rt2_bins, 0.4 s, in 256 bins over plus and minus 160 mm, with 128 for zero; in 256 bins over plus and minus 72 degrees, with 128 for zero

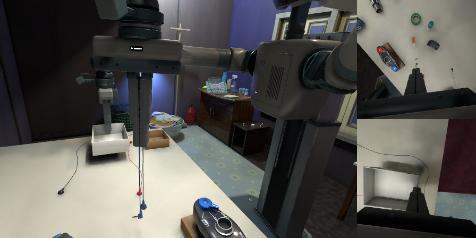R 781 -85 73, 0 0 -100, 13 -99 0, 2. L 674 377 232, 0 0 -100, 96 -27 0, 1. Camera 692 700 383, -24 -91 -33, -97 24 5

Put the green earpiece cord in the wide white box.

0 129 170 119 128 128 125 249 128 128 128 128 128 128 247
